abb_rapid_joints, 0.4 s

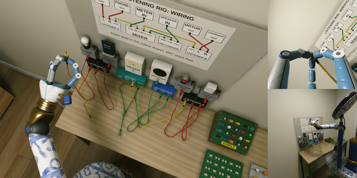R joints -24 -13 26 103 66 -56 109, 455 234 664, 92 -4 39, 39 -2 -92, 9, tips 0 -13 132, 12 5 131, -11 6 132. Torso joints 460. Base. Camera 199 -93 1282, 35 13 -93, 38 -92 1
MoveAbsJ [-23.8,-13.0,25.8,102.9,66.4,-55.5,108.6], vmax, fine, tool0;
g_MoveTo 9.3;
Set_thumb [0.0,-12.7,132.4];
Set_index [11.6,4.8,131.5];
Set_middle [-11.4,5.7,131.5];
Set_torso [460.2];
Set_base [0.0,0.0,0.0];

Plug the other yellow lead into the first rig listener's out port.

MoveAbsJ [-24.1,-19.7,24.9,113.9,67.0,-57.6,113.1], vmax, fine, tool0;
g_MoveTo 0.0;
Set_thumb [0.0,-12.0,132.3];
Set_index [-6.3,1.8,117.4];
Set_middle [5.6,3.7,120.5];
